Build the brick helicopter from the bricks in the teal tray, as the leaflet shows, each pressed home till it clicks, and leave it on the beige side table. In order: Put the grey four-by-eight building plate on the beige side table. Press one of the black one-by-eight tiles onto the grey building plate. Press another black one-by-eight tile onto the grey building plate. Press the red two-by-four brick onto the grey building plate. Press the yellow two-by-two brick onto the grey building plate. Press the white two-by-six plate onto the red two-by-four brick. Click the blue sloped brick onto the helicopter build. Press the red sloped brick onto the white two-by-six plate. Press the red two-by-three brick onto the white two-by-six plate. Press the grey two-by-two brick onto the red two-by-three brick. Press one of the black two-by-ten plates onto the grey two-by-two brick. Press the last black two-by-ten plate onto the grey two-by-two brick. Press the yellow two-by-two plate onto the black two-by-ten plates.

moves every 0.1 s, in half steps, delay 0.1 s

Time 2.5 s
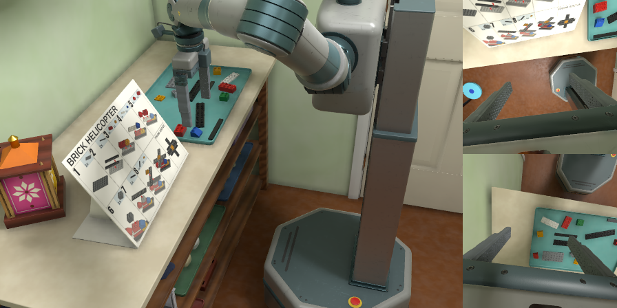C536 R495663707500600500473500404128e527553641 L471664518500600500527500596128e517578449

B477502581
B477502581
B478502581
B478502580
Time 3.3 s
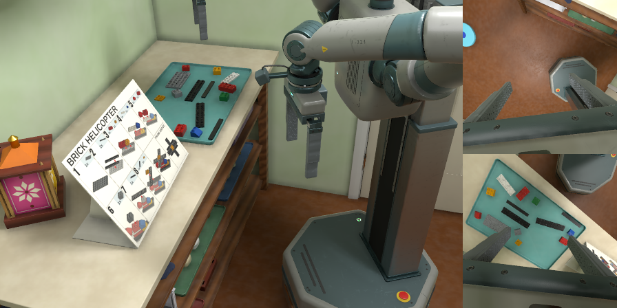C536 R465663649500600500519500402128e524553602 L528664469500600500481500598128e606578428

L500498504 B483502560
B485502554
B487502548
B489501541
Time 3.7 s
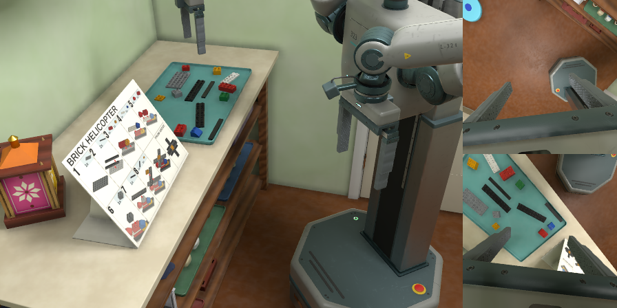C536 R461663618500600500540500408128e528553587 L562664457500600500461500592128e641578431

B491501533
B493501526
B495501518
B498500509
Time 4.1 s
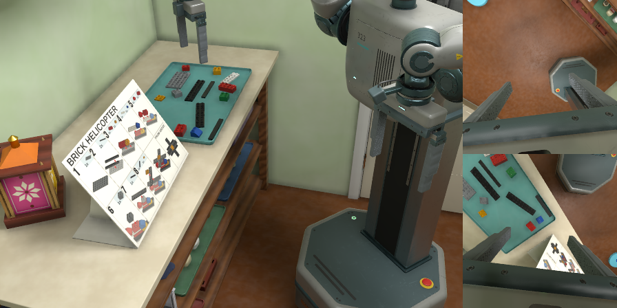C536 R462663603500600500549500413128e531553579 L579664453500600500451500587128e660578436

hold
hold
hold
hold
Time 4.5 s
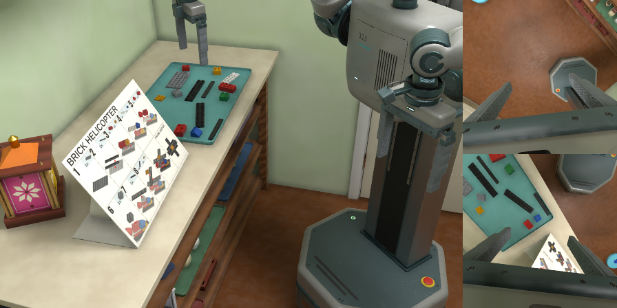C536 R461663601500600500551500414128e532553578 L581664453500600500449500586128e663578437

hold
R495512529500494500460e476512498
R487528557500486500460e454524500
R476546588500480500460e432530515
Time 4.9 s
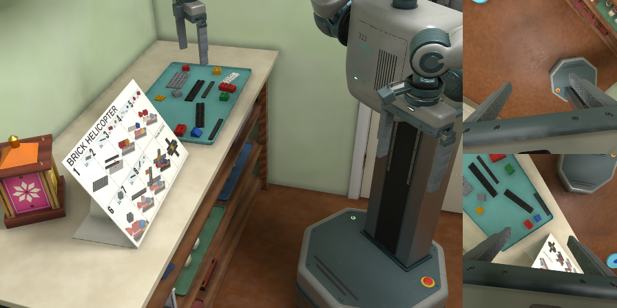C536 R462663602500600500551500414114e531553578 L581664453500600500450500586128e663578437

R471556605500476500500e418534528
R470560616500472500500e414528555
R470562619500472500500e415522579
R471562621502472501500e420520598
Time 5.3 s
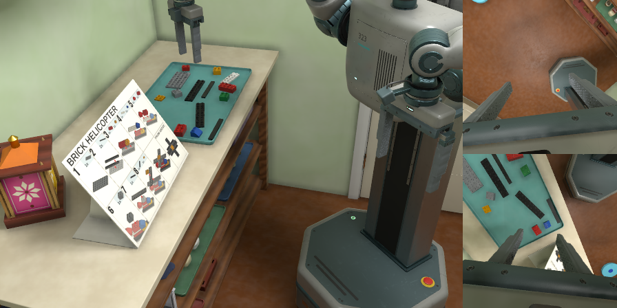C536 R457672617500600500562500422074e519558583 L581664453500600500450500586128e663578437

R471562621502472501500
R470562620502472501500
R470562620500470500500
R470562619499470502500e440536615
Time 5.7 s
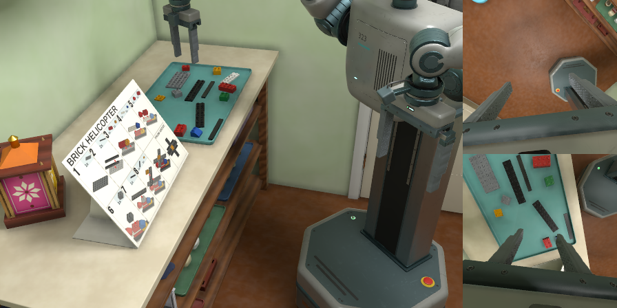C536 R451682637501600500575500433074e505561600 L581664453500600500450500586128e663578437

R472562620501472503500e445540618
R470562619501472503500e452546615
R470562619502472501500e454554612
R470562619502472501500
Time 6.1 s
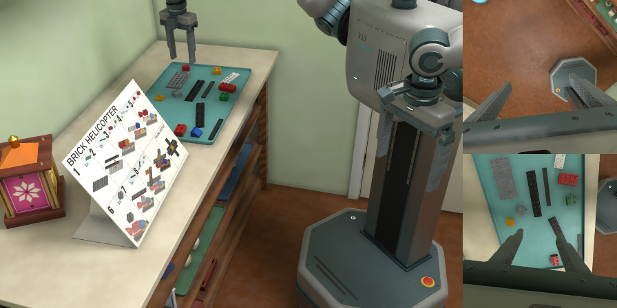C536 R446693657500600499585499447074e496568621 L581664453500600500450500586128e663578437

R470562619502472501500
R470560619501472503500
R471560617501472503500
R471560614501472503500
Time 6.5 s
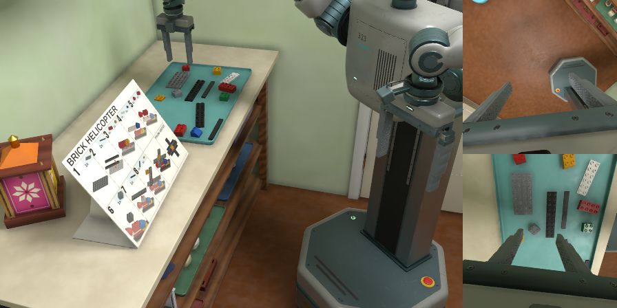C536 R440704677501600500593499462074e489578639 L581664453500600500450500586128e663578437

R474560609502474501500e480580594
R477558590502478501500
R484558574502482501500
R489558549501488503500
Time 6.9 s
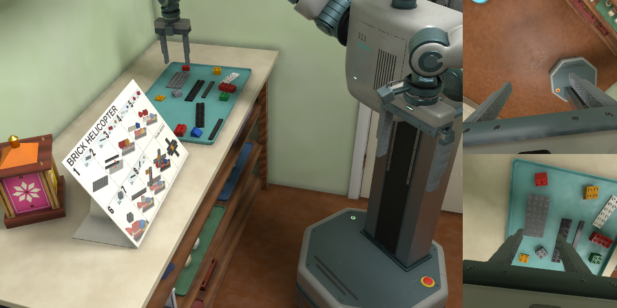C536 R435715696501600500597499477074e485591655 L581664453500600500450500586128e663578437

R495556529499492502500
R499538513
R500518504
R502504501502500501500
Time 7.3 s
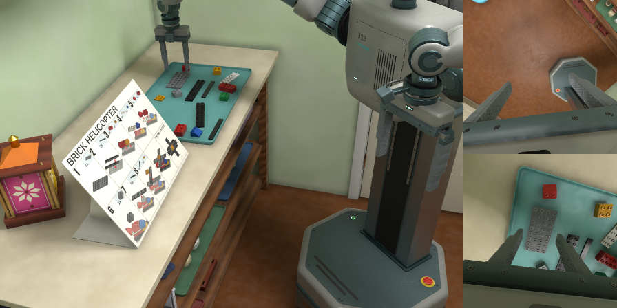C536 R433724702500600499599499483074e483601662 L581664453500600500450500586128e663578437

hold
hold
hold
hold
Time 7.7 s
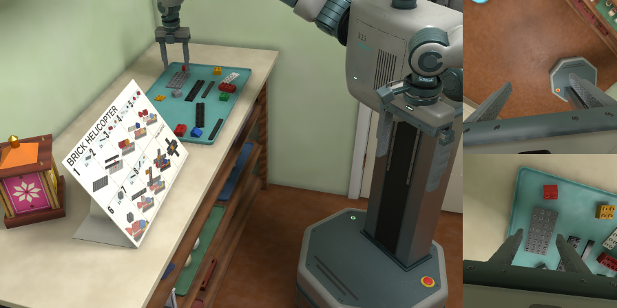C536 R433725702500600500599500483074e483601662 L581664453500600500450500586128e663578437

hold
R504494500
hold
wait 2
R503498499
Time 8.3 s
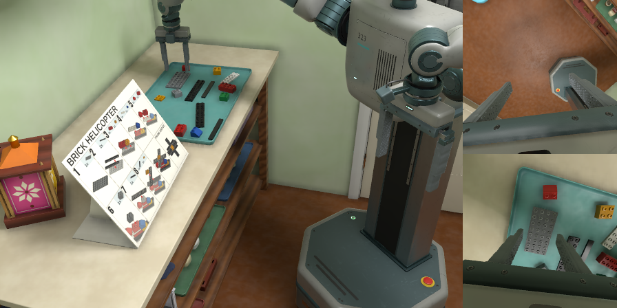C536 R433725702500600500599500483074e483601662 L581664453500600500450500586128e663578437

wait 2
R503502495500506500500
R502508492500512500500
R501522489500514500500
R501536489500514500500
R501548494
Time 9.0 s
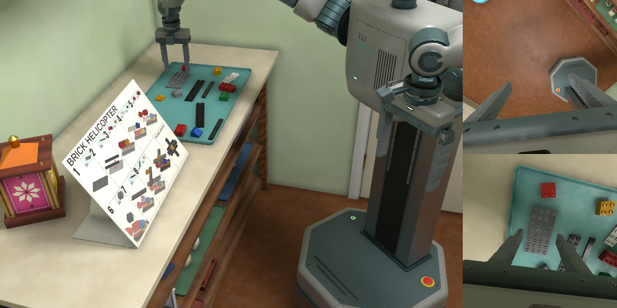C536 R433726701500600500598500478074e482602661 L581664453500600500450500586128e663578437

R502550497
R503536499
R503520499
hold
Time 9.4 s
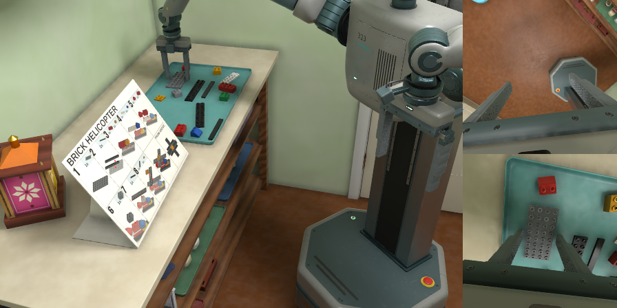C536 R433735700501600500597499474074e480608661 L581664453500600500450500586128e663578437

hold
hold
hold
R500498500500500500460
R502498501500500500460
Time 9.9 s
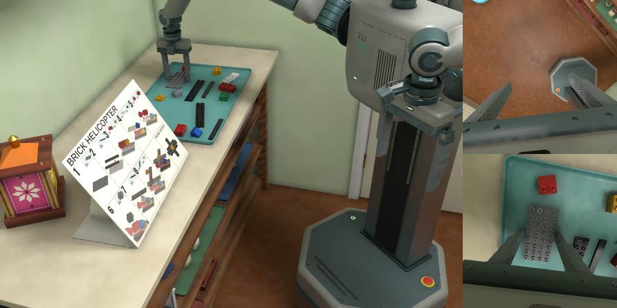C536 R433736700500600500597500474074e479608661 L581664453500600500450500586128e663578437

R503498499500500500460
R503498499500500500490
R503482499499500502490
R502456501499500502490e513468498
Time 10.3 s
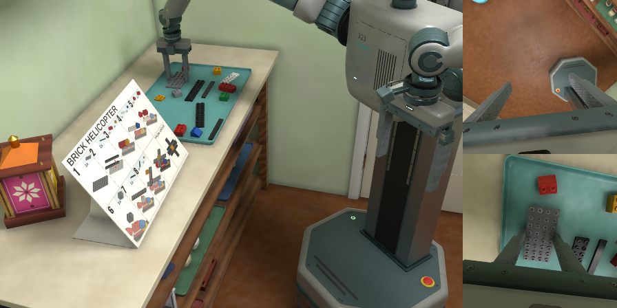C536 R433736700500600500597500474063e479608661 L581664453500600500450500586128e663578437

R510436508500492500500e521452503
R525432521500480500500e528450516
R539448533500466500500e535456528
R545468543500458500500e537470541
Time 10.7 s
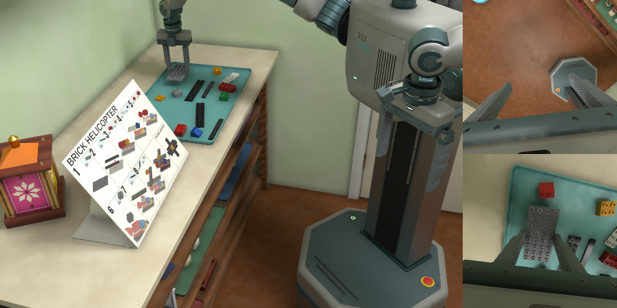C536 R435726702500600500598500481063e482602662 L581664453500600500450500586128e663578437

R549484548500456500500e535480547
R549494548500454500500e536488550
R552500547500454500500e536492550
R552500547501454498500e536494550
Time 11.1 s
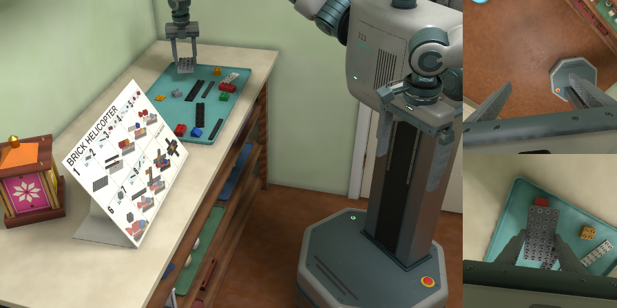C536 R443724710500600499600501507063e489597670 L581664453500600500450500586128e663578437

R550500546503454499500
R549500548502454501500
R550502546500454500500
R551500549500454500500
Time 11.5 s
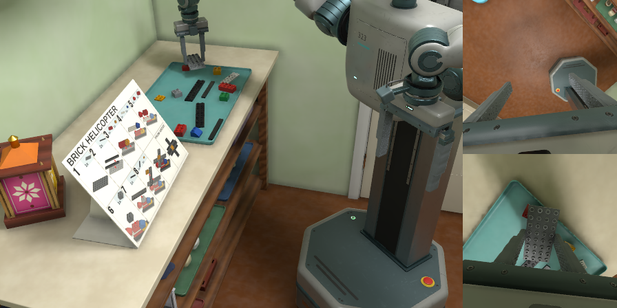C536 R451724719500600500594500534063e496596679 L581664453500600500450500586128e663577437

R551500549500454500500
R550500546500452500500
R550502546500454500500e533502535
R550500546501454498500e527504526
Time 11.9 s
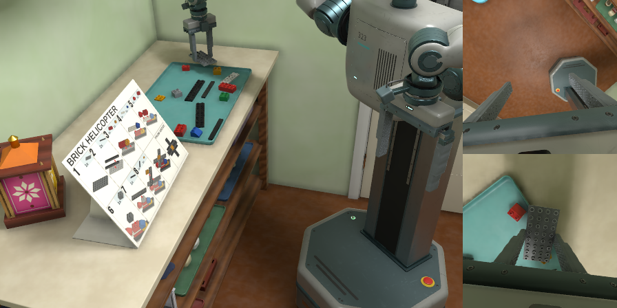C536 R458725726500600500583501555063e503596688 L581664453500600500450500586128e663577437

R551500549503454499500e524502523
R549500548502454501500e521504521
R552500547500454500500e519504520
R552502547500454500500e518508521
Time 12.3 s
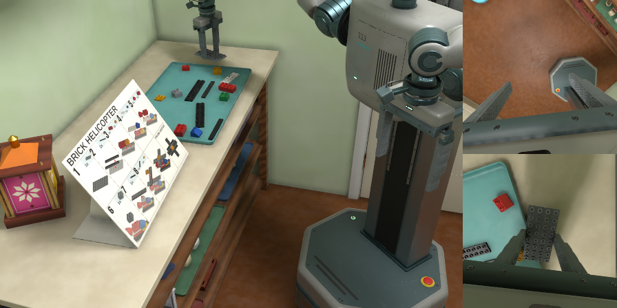C536 R466725734500600500565500576063e508596692 L581664453500600500450500586128e663578437

R550510546500454500500e517514523
R548522545500454500500e514522524
R540534539500462500500e504532521
R530546528503472499500e493540517
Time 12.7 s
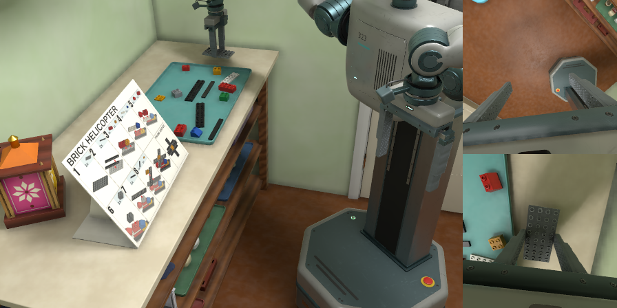C536 R475728743500600499539501592063e511598697 L581664453500600500450500586128e662578437

R519548515503484499500e488536509
R510536506e485528503
R506522501e485520498
R502514501e486516497
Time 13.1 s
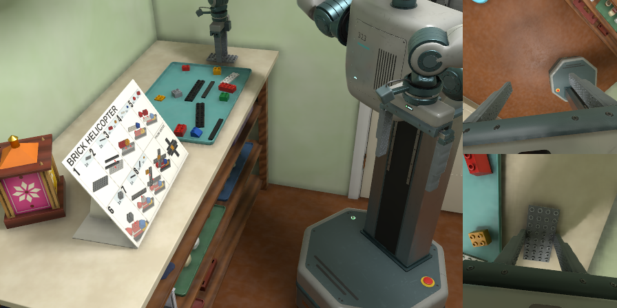C536 R478735746500600500530500595063e510604699 L581664453500600500450500586128e662578437

R503510499499500502500e489512496
hold
hold
hold
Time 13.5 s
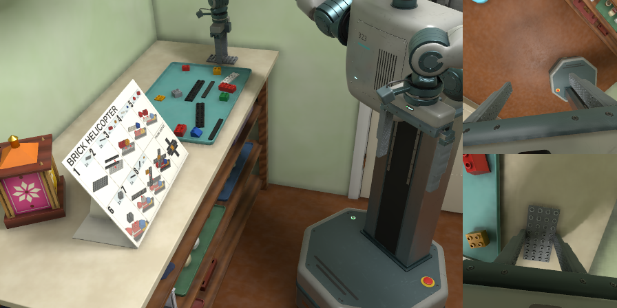C536 R478737746500600500530500595063e507606698 L581664453500600500450500586128e662578437

hold
R502498501500500500500
hold
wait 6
R503498499500500500511
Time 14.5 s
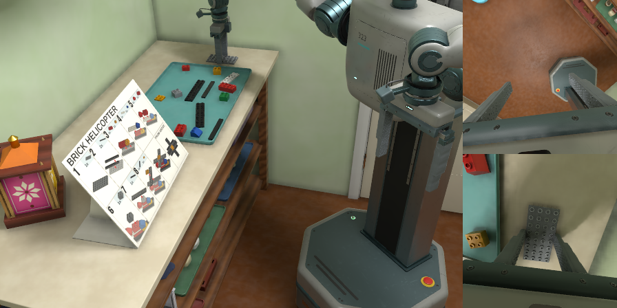C536 R478737746500600500530500595063e507606698 L581664453500600500450500586128e662578437

hold
hold
R501482494500504500500e492488489
R499460486499508502500e481472469
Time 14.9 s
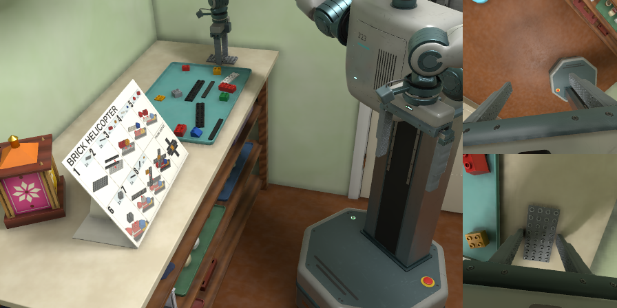C536 R478737746500600500530500595074e507606698 L581664453500600500450500586128e662578437

R495448468499520502500e466458447
R492450449500532500500
R489464434500542500500
R487476429500546500460
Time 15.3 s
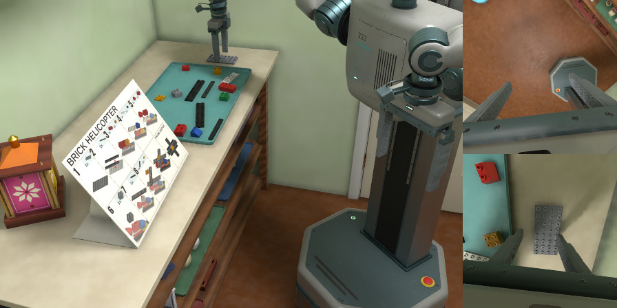C536 R476729740500600500542500591074e503600691 L581664453500600500450500586128e662578437

R487484429500546500460
R487488429498548499460
R488490427498548499484
R488490427500548500500
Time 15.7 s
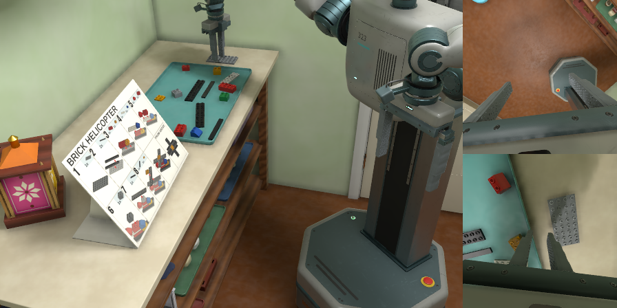C536 R474727728500600500566500575026e498594681 L581664453500600500450500586128e662578437

R486488426500548500500
R486488426500548500500
R488490427499548502500
R488490427499548502500
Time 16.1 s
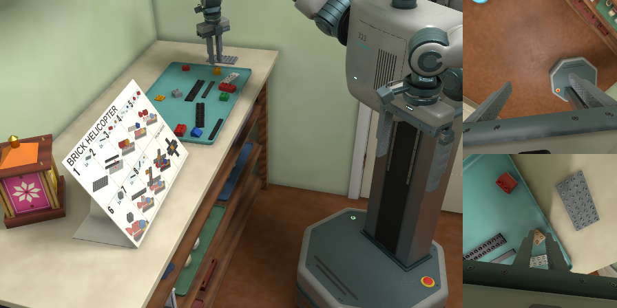C536 R472725716500600500584500554026e493591670 L581664453500600500450500586128e662577437

R488490427497548501500
R488490427498548499500
R488490427498548499500
R486490426500546500500
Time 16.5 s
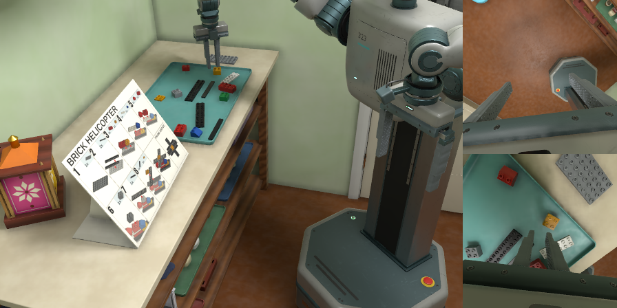C536 R469724703500600500596500528026e489588659 L581664453500600500450500586128e663578437

R485490428500546500500
R488490427500548500500
R488490427500548500500
R488494427500548500500
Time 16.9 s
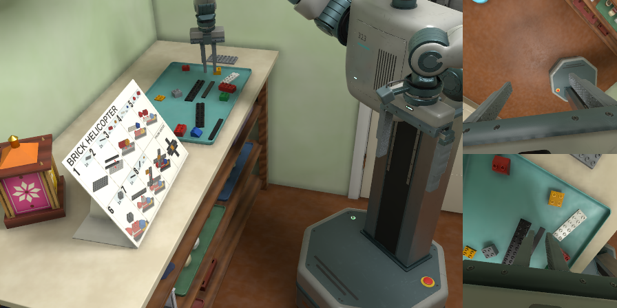C536 R467723691500600500600500500026e485587646 L581664453500600500450500586128e663578437

R489502434498542499500
R490514449498534499500
R496516466497522501500
R498512483499512502500
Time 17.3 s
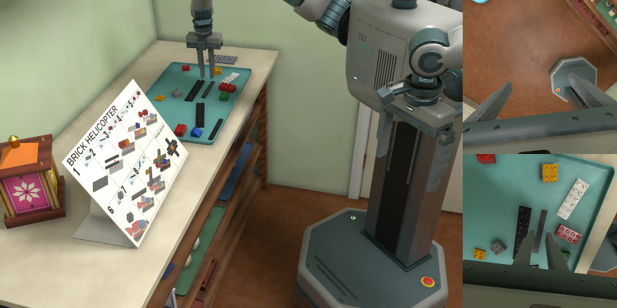C536 R465724680500600500597500477026e482587634 L581664453500600500450500586128e663578437

hold
hold
hold
R502502501
R502518501
